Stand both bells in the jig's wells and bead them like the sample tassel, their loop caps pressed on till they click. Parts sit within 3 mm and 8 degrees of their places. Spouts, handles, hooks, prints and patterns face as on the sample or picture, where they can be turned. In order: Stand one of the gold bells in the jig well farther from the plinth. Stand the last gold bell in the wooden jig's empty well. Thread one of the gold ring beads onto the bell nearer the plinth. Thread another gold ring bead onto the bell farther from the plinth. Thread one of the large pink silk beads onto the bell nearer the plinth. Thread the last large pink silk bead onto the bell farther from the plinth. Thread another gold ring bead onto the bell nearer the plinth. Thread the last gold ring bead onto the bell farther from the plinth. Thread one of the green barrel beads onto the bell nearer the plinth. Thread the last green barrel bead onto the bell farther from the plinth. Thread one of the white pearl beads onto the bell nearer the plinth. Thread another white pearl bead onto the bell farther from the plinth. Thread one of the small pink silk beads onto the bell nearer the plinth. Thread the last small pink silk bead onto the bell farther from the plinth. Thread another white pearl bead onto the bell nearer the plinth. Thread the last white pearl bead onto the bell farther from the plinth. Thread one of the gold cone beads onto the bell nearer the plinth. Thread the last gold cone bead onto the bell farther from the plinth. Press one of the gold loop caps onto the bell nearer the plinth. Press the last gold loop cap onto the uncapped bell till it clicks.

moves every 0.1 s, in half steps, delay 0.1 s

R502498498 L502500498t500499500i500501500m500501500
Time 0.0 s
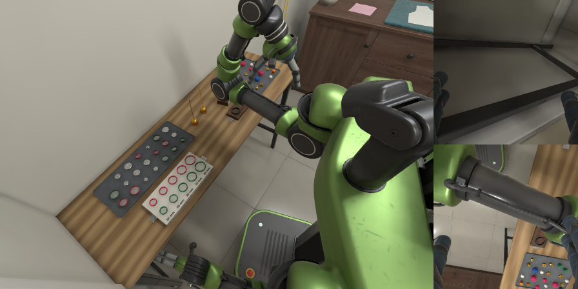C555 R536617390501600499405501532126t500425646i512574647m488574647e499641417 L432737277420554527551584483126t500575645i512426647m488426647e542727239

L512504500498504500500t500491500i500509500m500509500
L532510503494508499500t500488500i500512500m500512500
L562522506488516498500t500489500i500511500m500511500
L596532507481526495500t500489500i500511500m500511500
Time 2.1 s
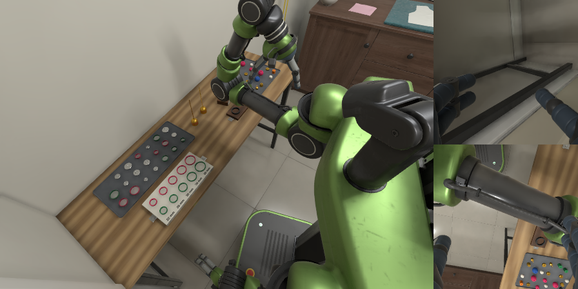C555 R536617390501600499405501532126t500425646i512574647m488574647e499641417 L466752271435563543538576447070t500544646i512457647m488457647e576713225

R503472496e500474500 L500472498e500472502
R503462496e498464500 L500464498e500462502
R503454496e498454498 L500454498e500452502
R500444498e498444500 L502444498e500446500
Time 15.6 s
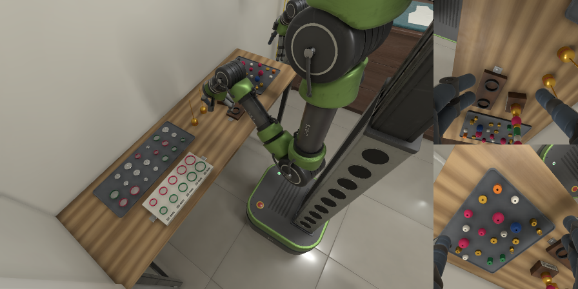C555 R561663503483598497520500402126t500425646i512574647m488574647e612645419 L490660408508596526405500532070t500544646i512457647m488457647e551645328

hold
hold
hold
hold
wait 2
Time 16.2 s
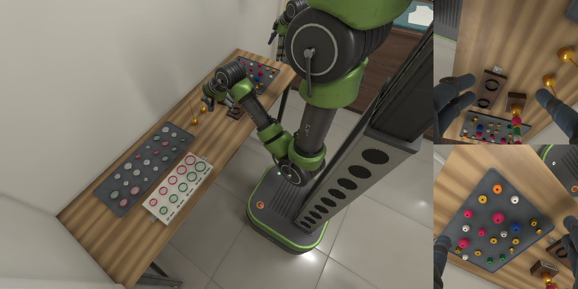C555 R561663502483598497520500402126t500425646i512574647m488574647e612645419 L490660408509596526405500532070t500544646i512457647m488457647e551645328

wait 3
Rt500505500i500495500m500495500 L486510500t500495500i500505500m500505500
Rt500512500i500488500m500488500 L470522499500498500500t500488500i500512500m500512500
L441542501500496500500
Rt500511499i500489499m500489499 L419558501500494500500t500498499i500502499m500502499
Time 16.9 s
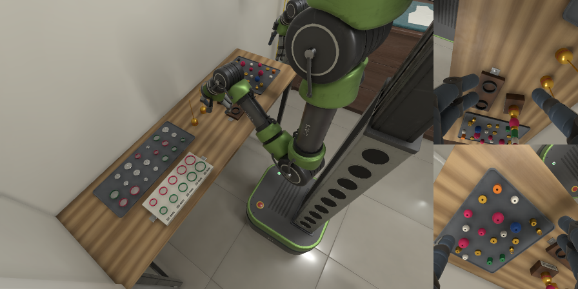C555 R561663502483598497520500402115t500433646i512565647m488565647e612645419 L487662408509596526405500531056t500537646i512464647m488464647e551645328

Rt500511500i500489500m500489500 L400570502500494500500t500492498i500507499m500507499
Rt500511500i500489500m500489500 L392576501500492500500t500497499i500502499m500502499
Rt500512500i500488500m500488500 L391578501500492500500t500490498i500508499m500508499
Rt500511499i500489498m500489498 L392578503500492502500t500500501i500501500m500501500
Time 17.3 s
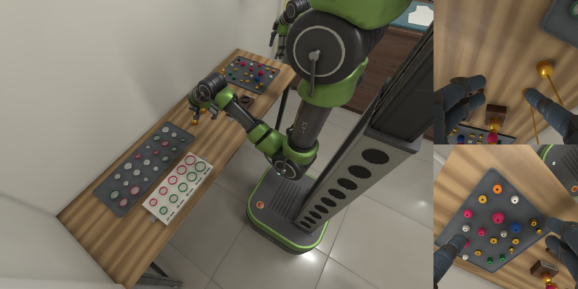C555 R561663502483598497520500402089t500446646i512553647m488553647e612645419 L473673409508596526404501528044t500530645i512469646m488469646e547645333

Rt500511494i500488493m500488493 L399580512500492502500t500496500i500504500m500504500
Rt500512489i500488488m500488488 L413578525t500504502i500498501m500498501
Rt500513485i500487486m500487486 L442568533t500503501
Rt500512489i500489490m500489490 L470550538
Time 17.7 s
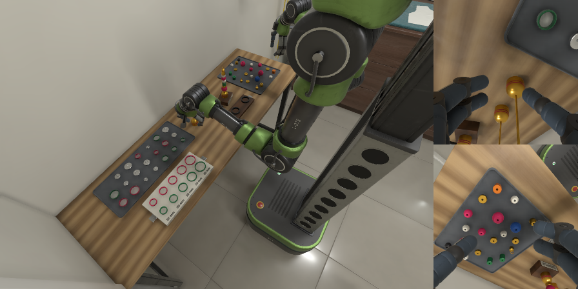C555 R561663502483598497520500402058t500461638i512536638m488536638e612645419 L457685411508596526403501525040t500529645i512472646m488472646e539645340

Rt500511494i500490495m500490495 L489530529502498502500t500501500m500499500
Rt500510498i500491499m500491499 L499514516
Rt500506499i500494499m500494499
Rt500506500i500495500m500495500
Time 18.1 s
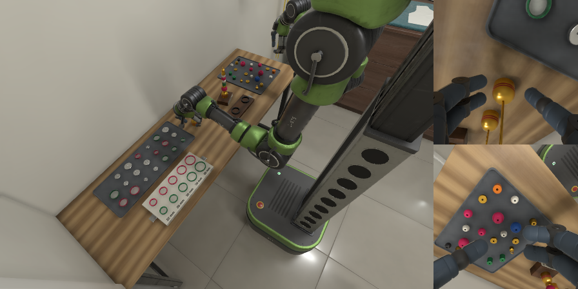C555 R561663502483598497520500402033t500474630i512524631m488524631e612645419 L455690415507596527403500524044t500531646i512470647m488470647e536645343

Rt500502499i500498499m500498499 L502500500500500500500
Rt500506498i500496499m500496499
Rt500502499i500498499m500498499 L502500502
Rt500500501i500500501m500500501 L504508513
Rt500499501i500500501m500500501 L508518526
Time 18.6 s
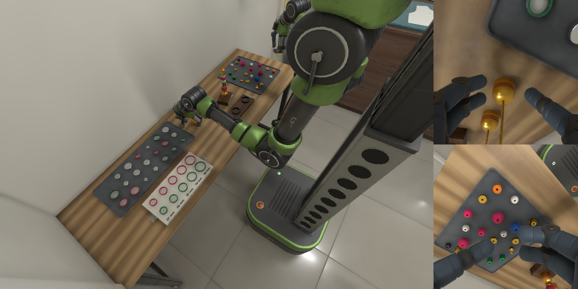C555 R561663502483598497520500402023t500480628i512520630m488520630e612645419 L455691416507596527403500524044t500531646i512470647m488470647e536645343

L511524534
L511526534t500495500i500504500m500504500
L508520524t500488500i500512500m500512500
L504514513t500488500i500512500m500512500
